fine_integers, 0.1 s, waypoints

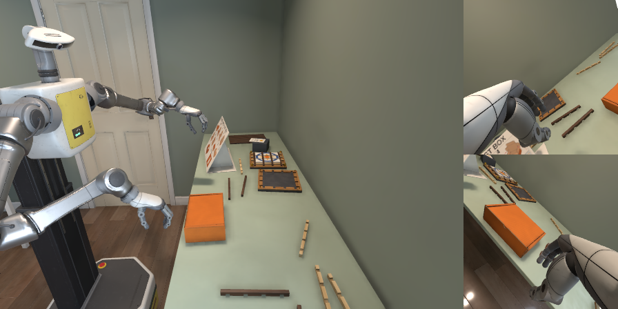R 462 -291 934, 0 0 -100, 97 24 0, 48, tips 13 19 134, 25 83 135, 6 83 135, -12 84 131. L 592 254 1113, 24 -3 -97, -96 15 -24, 32, tips 15 -26 134, 25 -74 135, 6 -75 136, -12 -76 131. Base. Camera 720 -1069 1524, 3 92 -39, 100 -4 -2
46185,-29122,93392,-19338,-24726,19,4826,1328,1852,13437,2452,8291,13517,643,8305,13542,-1158,8355,13122,59199,25434,111316,-19239,22577,-2752,3194,1460,-2643,13413,2497,-7444,13542,631,-7470,13555,-1150,-7580,13121,0,0,0

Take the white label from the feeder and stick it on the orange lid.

46126,-29166,93411,-19315,-24738,-37,4748,1316,1948,13390,2449,8298,13515,641,8222,13547,-1161,8343,13120,59189,25485,111302,-19319,22556,-2763,3067,1450,-2689,13422,2501,-7459,13546,631,-7418,13464,-1153,-7576,13125,2158,8107,-22
